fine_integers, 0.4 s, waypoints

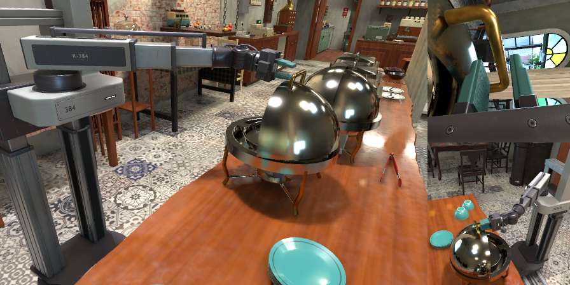R 714 367 1203, 99 -7 -10, 10 -1 99, 27. Camera 955 -533 1375, -44 78 -44, 86 51 5
71413,36655,120284,13188,12304,11105,2673

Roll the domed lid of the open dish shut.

74563,36389,120059,13266,12347,11073,2673
